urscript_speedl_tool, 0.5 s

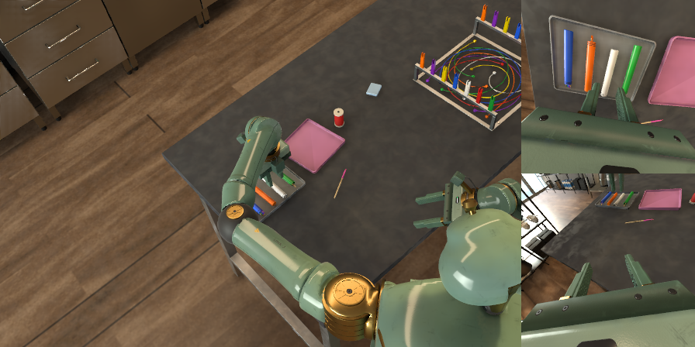R 204 1297 753, -84 50 19, 22 0 98, 60. L -170 1333 923, 0 100 0, 76 0 65, 30. Camera 1399, -13 81 57, 99 16 0

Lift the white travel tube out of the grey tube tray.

speedl(in_tool([0.000, 0.000, 0.000, 0.00, 0.00, 0.00]), a=5) # right
rq_move(117) # right
speedl(in_tool([-0.033, -0.002, 0.078, 0.00, 0.00, 0.00]), a=5) # left
rq_move(187) # left
